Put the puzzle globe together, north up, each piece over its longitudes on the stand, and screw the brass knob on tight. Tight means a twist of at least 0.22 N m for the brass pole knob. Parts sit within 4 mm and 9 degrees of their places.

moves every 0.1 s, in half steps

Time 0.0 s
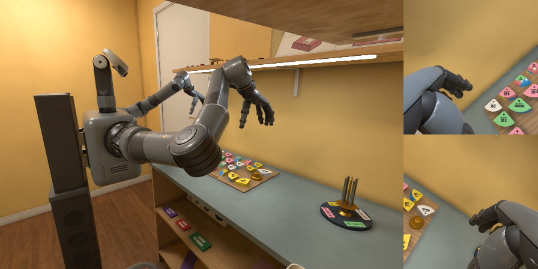C514 R547534438500600500585499553096t517487622i529606624m506607625r482607621e494531352 L494538552500600500415500448096t517513622i529394623m506393625r482393621e399536568

hold
hold
L497502502
L495506506497502499500
L491512508494502499500e489518502
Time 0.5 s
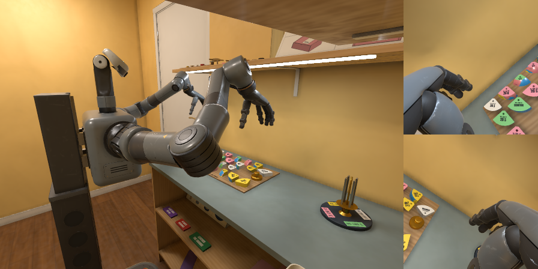C514 R547534438500600500585499553096t517487622i529606624m506607625r482607621e494531352 L493539553501600499414500448096t517513622i529394623m506393625r482393621e398537568

L486514512493502500500e488524501
L483520517492502498500e478528503
L478522520491502497500e471530503
L471524525490502500500e470536502
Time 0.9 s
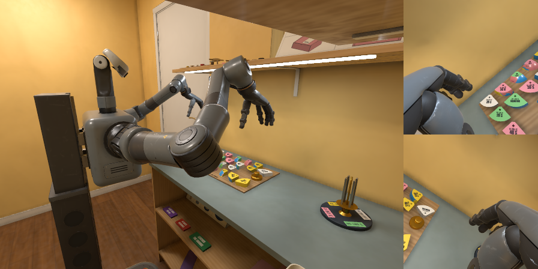C514 R547534438500600500585500553096t517487622i529606624m506607625r482607621e494532352 L489543557502600492414498450096t517513622i529394623m506393625r482393621e393543569

L467526530489502498500e466542499
L462530533489502498500e456540499
L456530535491502497500e449538496
L450528537491500497500e442538494
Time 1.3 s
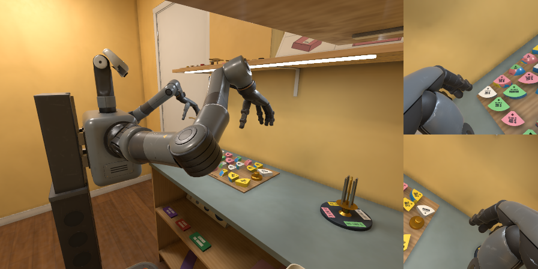C514 R547534438500600500585500553096t517487622i529606624m506607625r482607621e494531352 L480550564504599484413496451096t517513622i529394623m506393625r482393621e383552568

L445528540492498496500e440536490
L439530542495498496500e439536486
L435526540496498498500e433528483
L432524539499498498500e429518481
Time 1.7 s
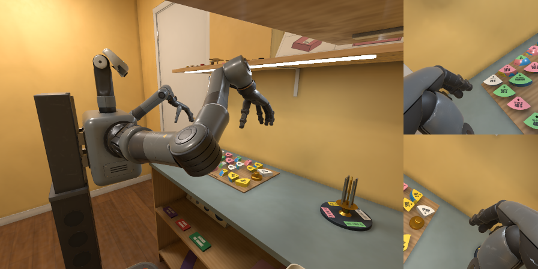C514 R547534438500600500585499553096t517487622i529606624m506607625r482607621e494531352 L467556573508598480414497450096t517513622i529394623m506393625r482393621e369560565

L428522537500496500500e429514478
L427518536503496501500e430510476
L428514533506496501500e431502474
L429510527506496501500e435496472
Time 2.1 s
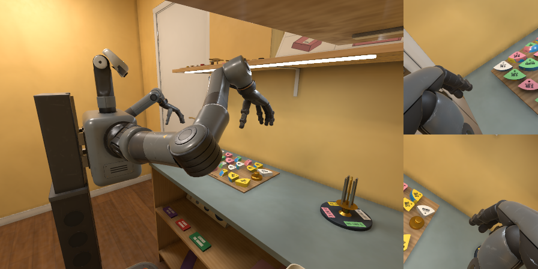C514 R547534438500600500585500553096t517487622i529606624m506607625r482607621e494531352 L450559581509598483415499447096t517513622i529394623m506393625r482393621e353562559

L432506525507498503500e440488473
L436502520508498504500e443484474
L443500515509498506500e449482475
L447498512509500506500e454480476
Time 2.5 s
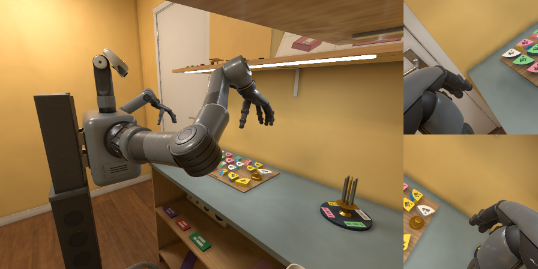C514 R547534438500600500585499553096t517487622i529606624m506607625r482607621e494531352 L437560585507599489416500446096t517513622i529394623m506393625r482393621e341560553

L454496510509500506500e460480477
L460494508509500506500e464476479
L467494505508502504500e470478482
L472496502506502505500e474482484
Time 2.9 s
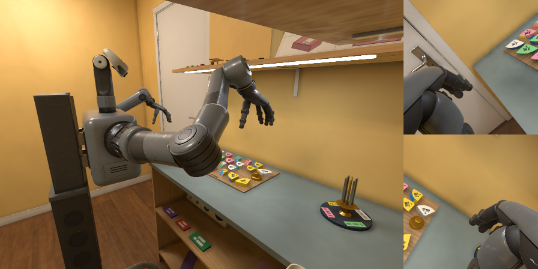C514 R547534438500600500585499553096t517487622i529606624m506607625r482607621e494531352 L428559587503600496416501446096t517513622i529394623m506393625r482393621e333555548

L478494503506500505500e482484488
L484496501505500504500e486488490
L490498500e490492492
L496498501
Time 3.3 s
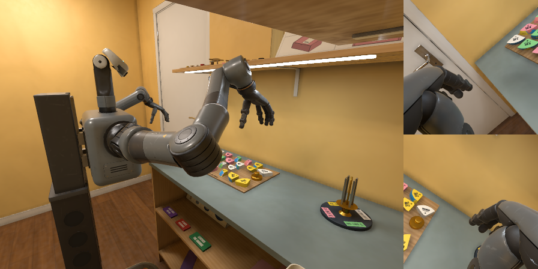C514 R547534438500600500585499553096t517487622i529606624m506607625r482607621e494531352 L425558587501600499415500447096t517513622i529394623m506393625r482393621e329553546

hold
hold
R500514500
R500534500
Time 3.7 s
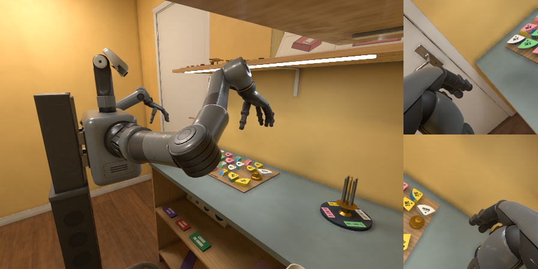C514 R547536438501600500585499553096t517487622i529606623m506607625r482607621e493531352 L425558587501600499416500447096t517513622i529394623m506393625r482393621e329552546

R499562498
R499584498
R500594500
R500590500
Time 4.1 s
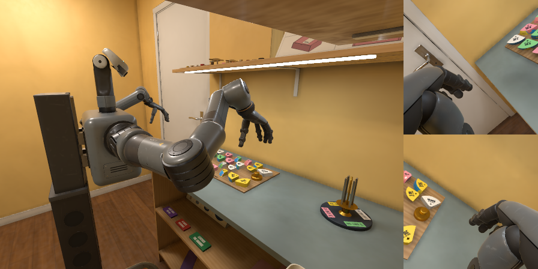C514 R547555438500600500585499553096t517487622i529606623m506607625r482607621e490538348 L425558587501600499416500447096t517513622i529394623m506393625r482393621e329552546

R498568501
R498542501
R498522501
hold
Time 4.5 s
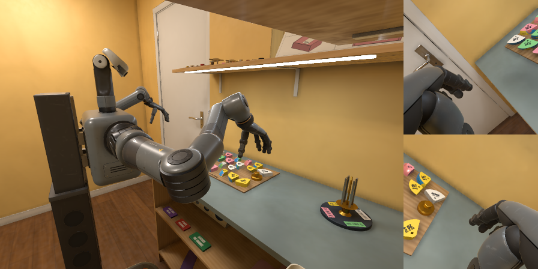C514 R547563438500600500585499553096t517487622i529606623m506607625r482607621e488543346 L425558587501600499416500447096t517513622i529394623m506393625r482393621e329552546

hold
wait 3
B500500503
B500500508
B500500515
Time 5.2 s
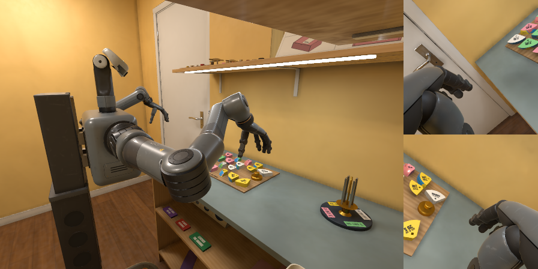C514 R547563439500600500585499553096t517487622i529606623m506607625r482607621e489543347 L424558587501600499416500446096t517513622i529394623m506393625r482393621e329552545

B500500521
L498500501 B500500527
B500500532
L497500499 B500500537
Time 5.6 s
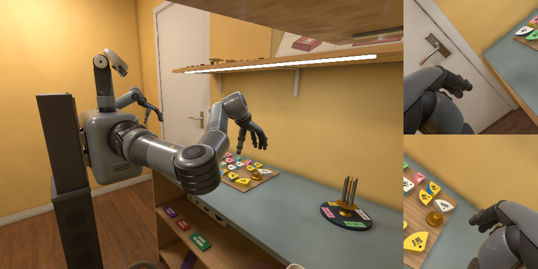C514 R546563451500600500580499560096t517487622i529606623m506607625r482607621e496543355 L412558589501600499420500439096t517513622i529394623m506393625r482393621e320552540

B500500542
R499498503 B500500547
B500500551
L498500501 B500500556
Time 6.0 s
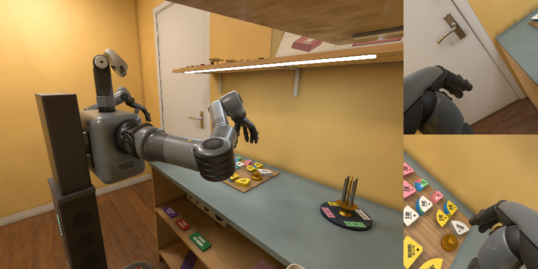C514 R543563473500600500571499570096t517487622i529606623m506607625r482607621e507542370 L390558590501600499430500429096t517513622i529394623m506393625r482393621e307553528

B500500560
B500500564
B500500568
B500500571
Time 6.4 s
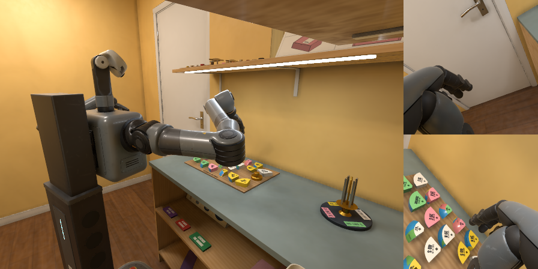C514 R533563501500600500556499583096t517487622i529606623m506607625r482607621e518542393 L361558586501600499445500417096t517513622i529394623m506393625r482393621e291553509

R498500501 B500500574
L499500498 B500500577
B500500581
B500500582
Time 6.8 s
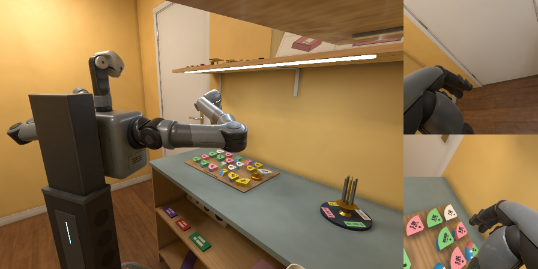C514 R515563531500600500535500594096t517487622i529606623m506607625r482607621e525542423 L327558574502600499466500406096t517513622i529394623m506393625r482393621e277553483

B500500583
R500500500 B500500584
B500500585
B500500585
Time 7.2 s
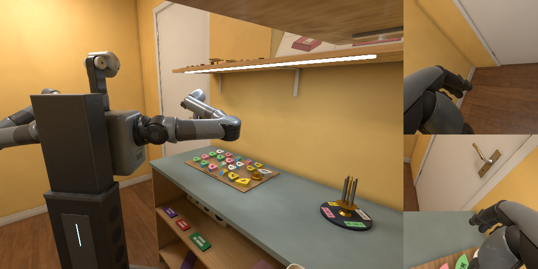C514 R487563559500600500510500599096t517487622i529606623m506607625r482607621e525542456 L295558552502600500491500400096t517513622i529394623m506393625r482393621e270553452

B500500586
B500500585
B500500584
B500500583
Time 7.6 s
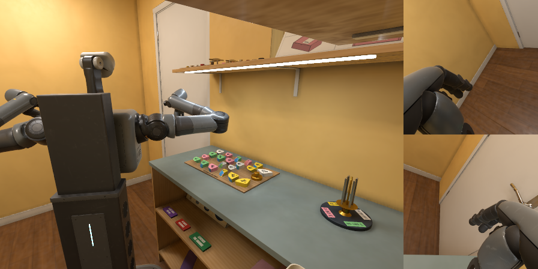C514 R453563578500600500485500599096t517487622i529606623m506607625r482607621e516542489 L269558523502600500516500401096t517513622i529394623m506393625r482393621e270553419

B500500582
B500500579
B500500576
L500500500 B500500573
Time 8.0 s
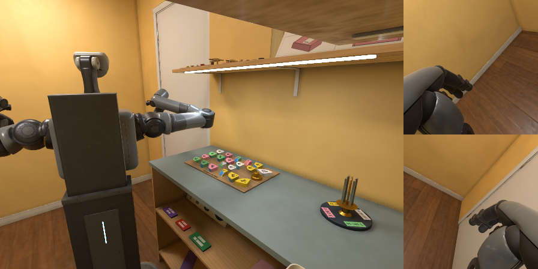C514 R418563588500600500461500592096t517487622i529606623m506607625r482607621e500542517 L252558490502600501540500408096t517513622i529394623m506393625r482393621e279553390

B500500570
B500500567
R502500499 B500500563
B500500559
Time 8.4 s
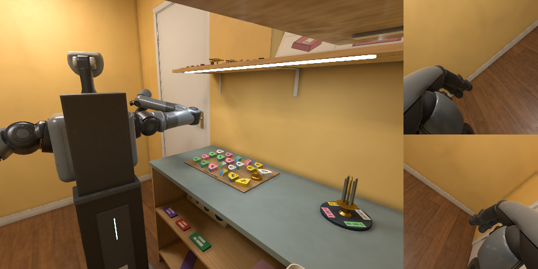C514 R386563590500600500443500582096t517487622i529606623m506607625r482607621e481542537 L244558459501600501558500419096t517513622i529394623m506393625r482393621e291553367

B500500554
B500500549
R501500502 L501500502 B500500545
B500500540
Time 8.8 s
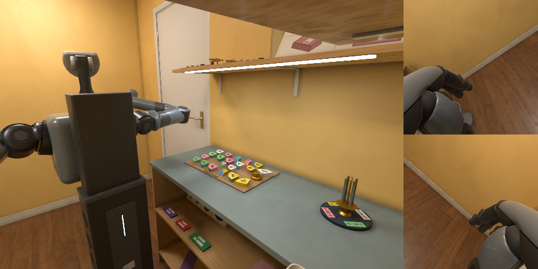C514 R363563587500600500431499572096t517487622i529606623m506607625r482607621e465542549 L243558436501600501570500428096t517513622i529394623m506393625r482393621e303553352

B500500534
B500500528
R503500501 L501498502 B500500523
B500500518
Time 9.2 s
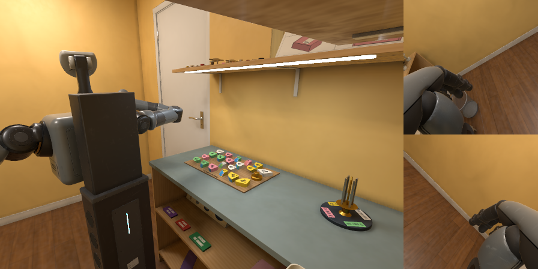C514 R350563583500600500425499566096t517487622i529606623m506607625r482607621e455542555 L244558422501600501576500435096t517513622i529394623m506393625r482393621e312553344

R503500501 L499500503 B500500512
B500500506
B499500499
B497500491
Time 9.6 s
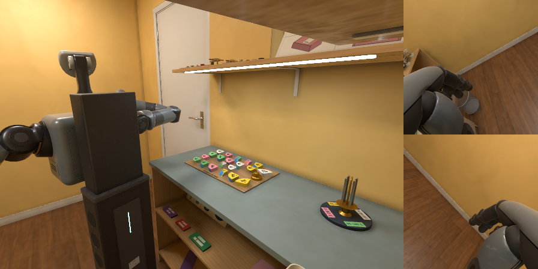C514 R347563582500600500423500564096t517487622i529606623m506607625r482607621e452543556 L244558419501600501578500437096t517513622i529394623m506393625r482393621e314553342

B494500480
L503498501 B491500468
R504498499 B488501459
B486501451
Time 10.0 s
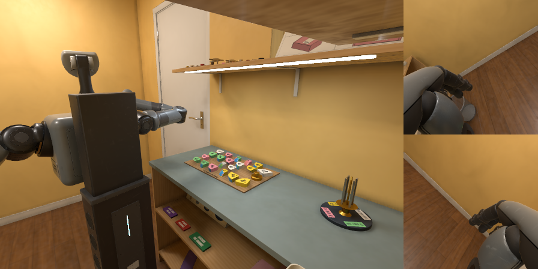C514 R362563583500600500429500570096t517487622i529606623m506607625r482607621e465543548 L246558429501600501572500431096t517513622i529394623m506393625r482393621e309552346

R503500501 L501498502 B484501445
R503500501 B481501439
L500500500 B479501433
B478502428
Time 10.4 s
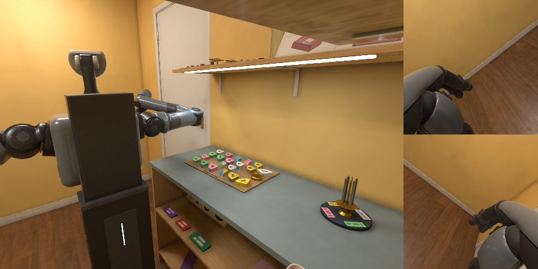C514 R396563581500600500443500582096t517487622i529606623m506607625r482607621e490543527 L253558452502600501558500418096t517513622i529394623m506393625r482393621e299552358

B477502424
L501500502498502501500 B476502423
B476502423
L499500498 B476502422
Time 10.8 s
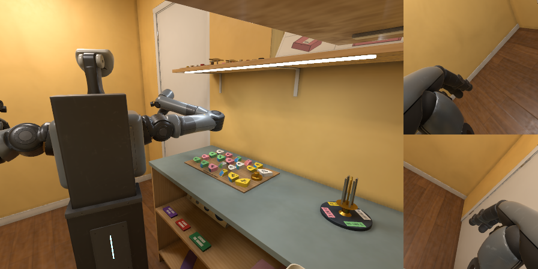C514 R437563569500600500464500593096t517487622i529606623m506607625r482607621e516543494 L268558478501600500536500407096t517513622i529394623m506393625r482393621e289552376

B477502424
B478502427
B479502431
B480502436
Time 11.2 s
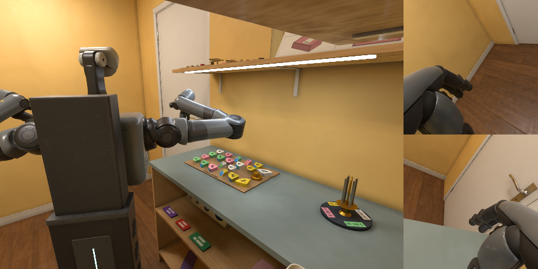C514 R473563549500600501487499599096t517487622i529606623m506607625r482607621e533543458 L287558499501600500514500401096t517513622i529394623m506393625r482393621e285552395

L499500498 B482501444
B485501451
B487501458
R497500502 L498502501 B490501466
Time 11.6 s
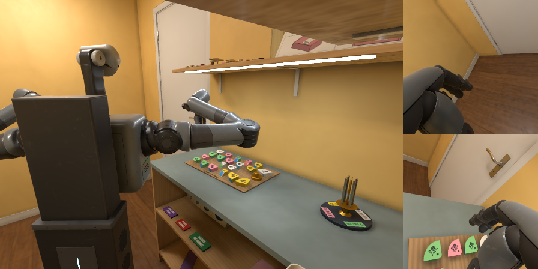C514 R494563530500600501502499600096t517487622i529606623m506607625r482607621e539543431 L303558510501600500498500400096t517513622i529394623m506393625r482393621e285552408

B493501476
L497500499 B496501486
R498500504 L497500499502498499500
hold
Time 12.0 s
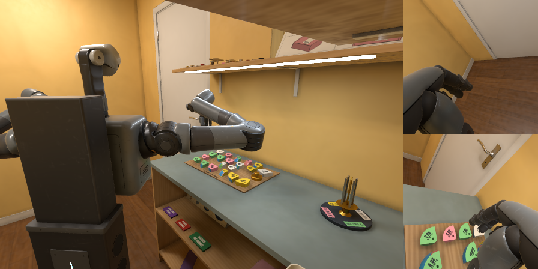C514 R500563524500600501507499600096t517487622i529606623m506607625r482607621e540543423 L308558512501600500494500400096t517513622i529394623m506393625r482393621e285552411

L498502501500500500500
hold
hold
R512500489t500501500i500499500m500499500r500499500 B500500500
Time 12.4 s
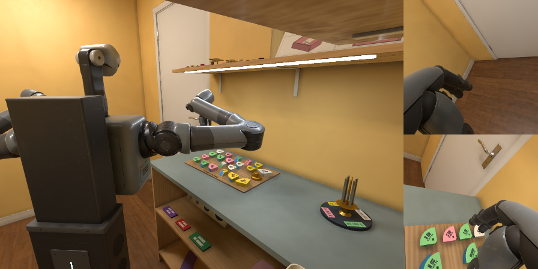C514 R500563525500600501507499600096t517487622i529606623m506607625r482607621e540543424 L307558512501600500494500400096t517513622i529394623m506393625r482393621e285553411

R527500476500502500500t500506502i499494501m500493500r501493500
R548500457497504499500t500511502i499489501m500488500r501488500
R570500440496506501500t500514501i499486501m500488500r501489500
R590500423496508501500t500513500i499488500m500488500r501489500
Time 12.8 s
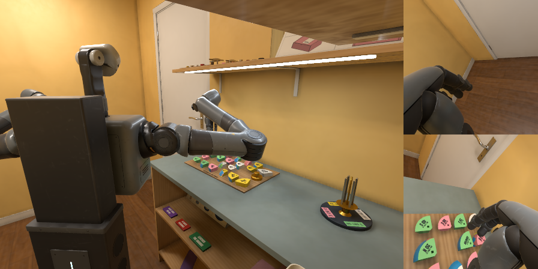C514 R510563516500600499510501600080t517498624i528594625m506596625r483596621e540552415 L307558512501600500494500400096t517513622i529394623m506393625r482393621e285553411

R604500414496510501500t500509499i499490500m500489500r501489500
R606500410494510499500t500504500i500496500m500495500r500495500
R604502411494510499500t500503500m500499500r500496500
R604504411493510500500t500507500i500498500m500499500
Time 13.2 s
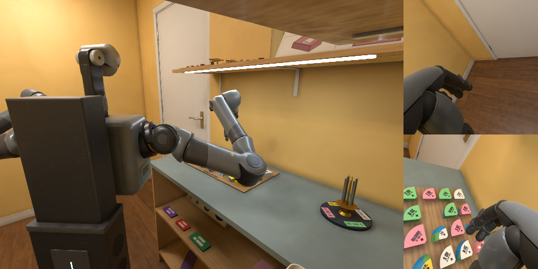C514 R533563497499600497517503598063t517507624i527586625m506587625r484587621e535567401 L307558512501600500494500400096t517513622i529394623m506393625r482393621e285553411

R606504410493508500500t500502500i500499500m500498500
R606504410494508499500t500505500i500497500
R606506410494510499500t500498500i500500499e485498450
R607504412494510502500i500501500e491480448
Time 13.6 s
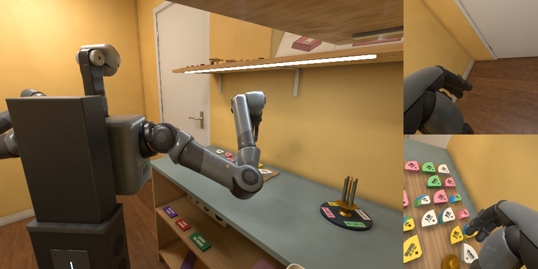C514 R556564477498600494524507597057t517511624i527584625m506586625r484585621e530571391 L307558512501600500494500400096t517513622i529394623m506393625r482393621e285553411

R605502413494508502500i500501500e493484466
R605504413494508499500e495490479
R607504412494510499500e500486486
R606504410496510501500e506480491
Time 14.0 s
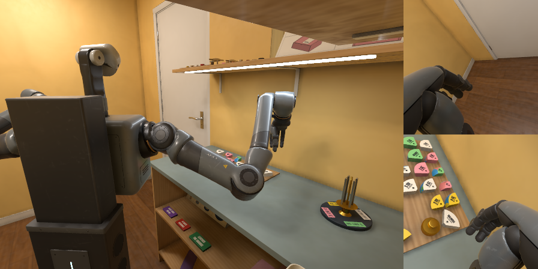C514 R580565457496599490531510595060t517509624i527585625m506586625r484585621e529568385 L307558512501600500494500400096t517513622i529394623m506393625r482393621e285553411

R606504410496510501500
R605504413494510499500
R605504413494510499500
R607504412496510501500
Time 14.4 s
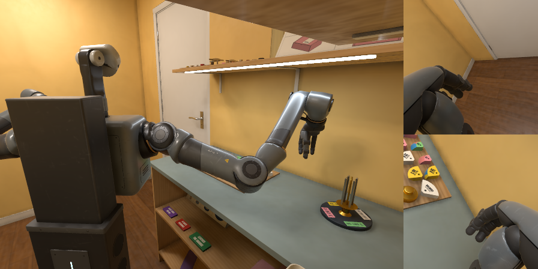C514 R603566437494599488537514592060t517509624i527585625m506586625r484585621e532561386 L307558512501600500494500400096t517513622i529394623m506393625r482393621e285553411

R605504413496508501500
R590504426494508499500
R573502440496506498500
R557500456496504498500
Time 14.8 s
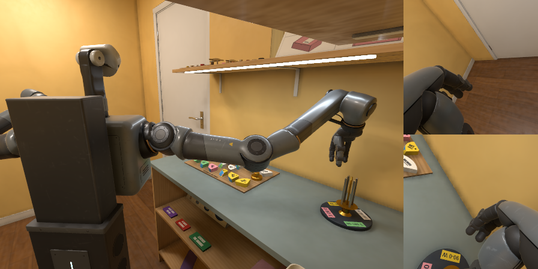C514 R623567420492599486542516589060t517509624i527585625m506586625r484585621e537546393 L307558512501600500494500400096t517513622i529394623m506393625r482393621e285553411

R542500469496504498500
R525498480
R512498492499502498500
hold
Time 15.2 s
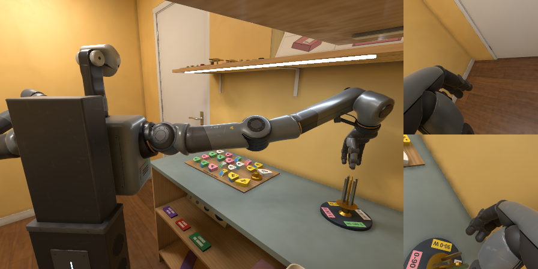C514 R628567416492599485544517588060t517509624i527585625m506586625r484585621e539535402 L307558512501600500494500400096t517513622i529394623m506393625r482393621e285553411

hold
R500500500
R500510500
R502520499
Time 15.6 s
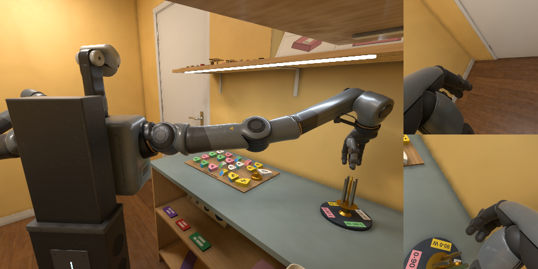C514 R629568416492598485544517588060t517509624i527585625m506586625r484585621e539536401 L307558512501600500494500400096t517513622i529394623m506393625r482393621e285553411

R502536496
R502548496
R502552499
R500550500
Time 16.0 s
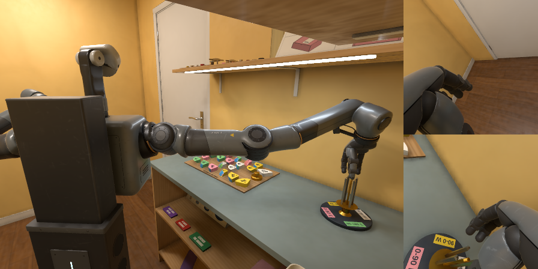C514 R629577415492598484544517588060t517509624i527585625m506586625r484585621e539543399 L307558512501600500494500400096t517513622i529394623m506393625r482393621e285553411

R500548500
R500548500e494522485
R500548500e495522489
R501544497
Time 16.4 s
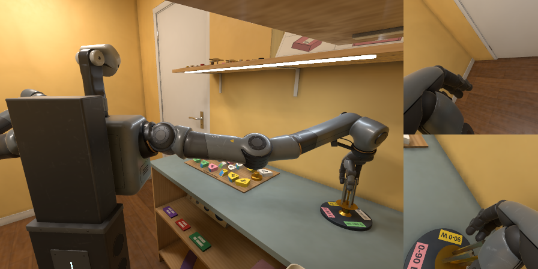C514 R629588415492598484544518588060t517509624i527585625m506586625r484585621e538549396 L307558512501600500494500400096t517513622i529394623m506393625r482393621e285553411

R500532500
R500522500500502500500
R500510500
hold
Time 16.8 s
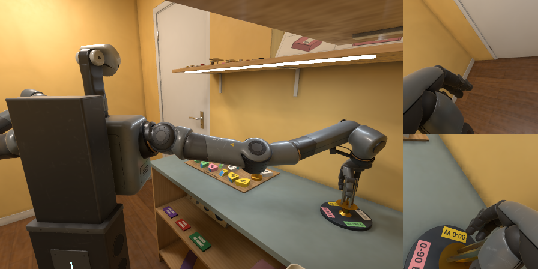C514 R629593415492598484545518588060t517509624i527585625m506586625r484585621e537552396 L307558512501600500494500400096t517513622i529394623m506393625r482393621e285553411

hold
Rt500503500i500497500m500497500r500497500
Rt500505500i500495500m500495500r500495500
Ri500495500m500495500
Rt500504500i500495500m500495500r500495500
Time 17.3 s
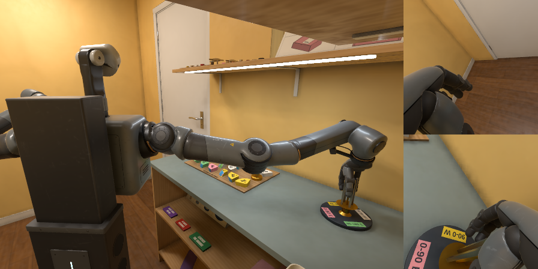C514 R629593415492598484545517588052t517512624i527581625m506581625r484581621e537552396 L307558512501600500494500400096t517513622i529394623m506393625r482393621e285553411

Rt500504500i500495500m500495500r500495500
Rt500504500i500495500m500495500r500495500
Rt500504500i500495500m500495500r500495500
Rt500504500i500495500m500495500r500495500
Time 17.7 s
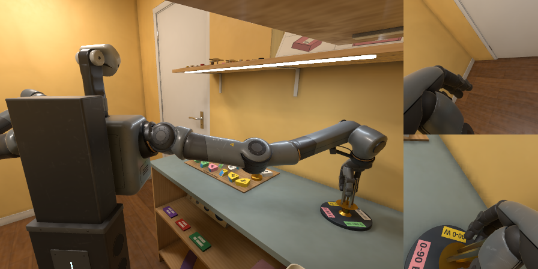C514 R629593415492598484545517588041t517517624i526575625m506575625r485575621e537552396 L307558512501600500494500400096t517513622i529394623m506393625r482393621e285553411

Rt500504500i500495500m500495500r500495500
Rt500504500i500495500m500495500r500495500
Rt500504500i500495500m500495500r500495500
Rt500504500i500495500m500495500r500495500
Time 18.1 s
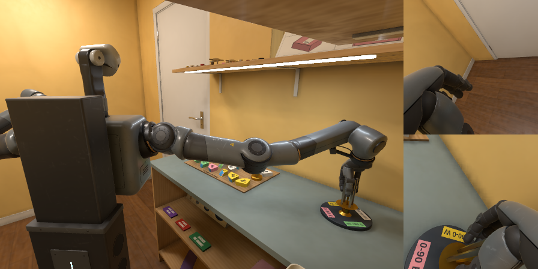C514 R629593415492598484545517588031t517521624i525568625m506569625r485569621e537552396 L307558512501600500494500400096t517513622i529394623m506393625r482393621e285553411

Rt499504500i500495500m500495500r500495500
Rt499505500i500495500m500499500r500494500
Rt500505500i500495500r500494500
Rt500505500i500495500r501494500
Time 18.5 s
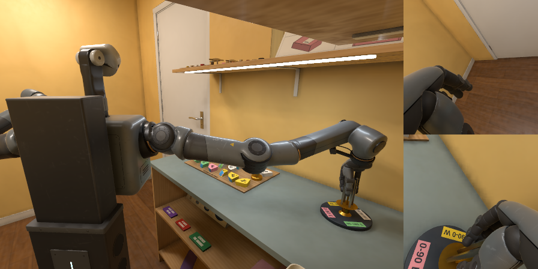C514 R629593415492598484545517588021t517527624i525563625m506567625r486562621e537552396 L307558512501600500494500400096t517513622i529394623m506393625r482393621e285553411

Rt500505500i499494500r501494500
Rt500505500i499494500r501494500
Rt500505500i499493500r501494500
Rt500501500i499492499r500499499
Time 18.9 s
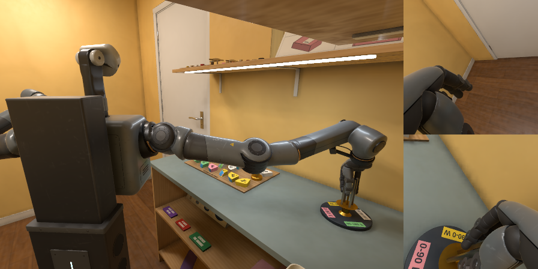C514 R629593415492598485545517588015t516531624i524558626m506567625r487557622e537552396 L307558512501600500494500400096t517513622i529394623m506393625r482393621e285553411

Rt501507498i500495498m500497499r500498499
Rt503519494i499491496m500493498
Rt504529488i499488494m500490496r500494498
Rt504528487i499488494m500490496r501493497
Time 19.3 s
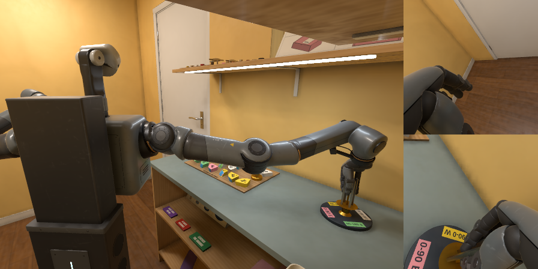C514 R629593415492598485545517588003t516538622i524551623m506564624r487557622e537552396 L307558512501600500494500400096t517513622i529394623m506393625r482393621e285553411

Rt504527488i499486494m500491497r500494498
Ri499487494
hold
Rt505527487i499487494m500494498
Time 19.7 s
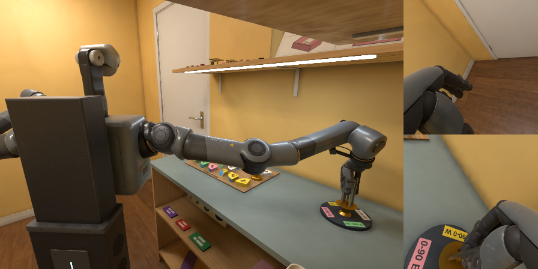C514 R629594414493598484545517588000t516539622i524549623m506560623r487557622e537552395 L307558512501600500494500400096t517513622i529394623m506393625r482393621e285553411

hold
R501498502
R501492502
R501486502i499486493m500494498
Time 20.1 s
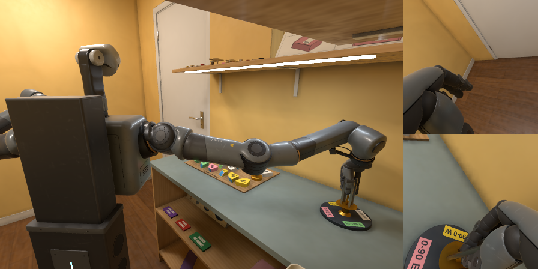C514 R629593414492598484545518588000t516539622i524549623m506559623r487557622e537552395 L307558512501600500494500400096t517513622i529394623m506393625r482393621e285553411

R501480502
R499474503
Rt504527487i499484493r501493497
R498478504
